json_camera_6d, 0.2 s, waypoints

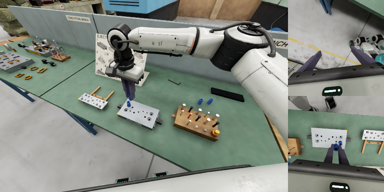R -68 -2 479, 0 66 75, -88 -36 31, 18. L -546 165 214, 0 66 75, 99 -9 8, 128. Base. Head -7 49. Camera 495, 0 -66 -75
{"right": {"position": [-0.068, -0.002, 0.479], "rotation": [-0.474, 0.666, -0.576, -0.881, -0.355, 0.314], "gripper": 0.018}, "left": {"position": [-0.546, 0.165, 0.214], "rotation": [-0.120, -0.747, 0.654, 0.993, -0.089, 0.080], "gripper": 0.128}, "base": [0.000, 0.000, 0.000], "head": [-0.119, 0.851]}

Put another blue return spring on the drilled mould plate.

{"right": {"position": [-0.098, 0.011, 0.476], "rotation": [-0.473, 0.666, -0.576, -0.881, -0.359, 0.308], "gripper": 0.000}, "left": {"position": [-0.546, 0.165, 0.214], "rotation": [-0.120, -0.747, 0.653, 0.993, -0.090, 0.080], "gripper": 0.128}, "base": [0.000, 0.000, 0.000], "head": [-0.118, 0.851]}
